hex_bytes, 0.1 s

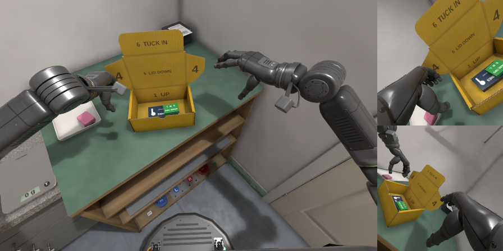R 120 348 407, -43 82 38, -61 -57 55, 96, tips 15 -12 123, 21 106 124, 4 106 125, -12 107 122, -28 104 102. L -242 403 390, -2 98 20, 5 20 -98, 57, tips 15 -11 124, 21 -83 126, 3 -83 126, -13 -83 122, -28 -85 109. Base. Head -2 52. Camera 1364, -1 82 58, 100 1 0

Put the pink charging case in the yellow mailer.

8008008008008008000008008008008008008008008008008008008008008008006F481E8187C580A89266D800800800800800800800800800800800800800800800800800800800800
